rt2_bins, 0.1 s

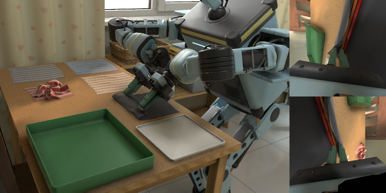R 471 -131 35, 77 -1 -64, 64 -2 77, 10. L 478 9 36, 77 0 -64, -64 1 -77, 10. Base. Camera 1028 847 506, -50 -77 -40, -85 53 5

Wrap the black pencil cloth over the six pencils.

0 128 128 128 128 128 128 232 128 128 128 128 128 128 216 128 128 128
